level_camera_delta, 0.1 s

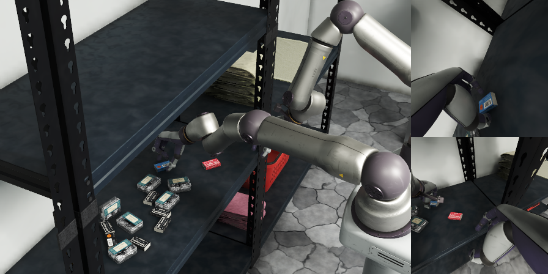R 185 1119 1584, -44 82 -37, -30 25 92, 21, tips 17 21 137, 25 81 138, 5 36 98, -11 30 88. L -144 1186 1610, -40 90 -18, 62 12 -78, 25, tips 17 -17 136, 25 -81 138, 6 -36 98, -11 -30 87. Camera 1811, 0 56 83, 100 0 0

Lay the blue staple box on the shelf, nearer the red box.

R500500500500500500501t500500499i500500500m500500500r500500499 L506478501500500500497t499496500i500501500m500500500r500500501
